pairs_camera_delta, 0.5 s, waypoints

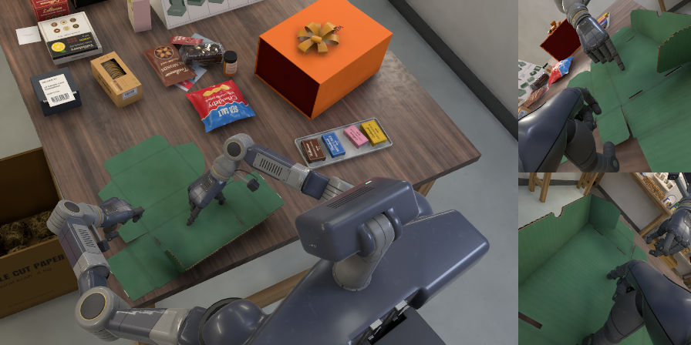R -154 114 1714, -11 57 82, -76 48 -44, 70, tips 15 -11 122, 15 103 124, 6 43 75, -10 40 66, -21 39 60. L -361 153 1635, 2 49 87, -75 58 -31, 30, tips 16 -16 107, 16 -78 108, 6 -44 74, -10 -40 66, -22 -39 60. Base. Camera 1496, 10 -56 -82

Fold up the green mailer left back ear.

R: position x=+0 y=+10 z=+14 rotation rx=+1.0 ry=+1.9 rz=-0.8 grip=-15 thumb thumb_x=+0 thumb_y=+4 thumb_z=+0 index index_x=+0 index_y=-12 index_z=+3 middle middle_x=+0 middle_y=+0 middle_z=+0 ring ring_x=+0 ring_y=+0 ring_z=+0 little little_x=+0 little_y=+0 little_z=+0 | L: position x=-3 y=+19 z=+30 rotation rx=-0.1 ry=+0.1 rz=-0.1 grip=-1 thumb thumb_x=+0 thumb_y=+0 thumb_z=+0 index index_x=+0 index_y=+0 index_z=+0 middle middle_x=+0 middle_y=+0 middle_z=+0 ring ring_x=+0 ring_y=+0 ring_z=+0 little little_x=+0 little_y=+0 little_z=+0 | base forward=+0 left=+0 turn_left=+0.0
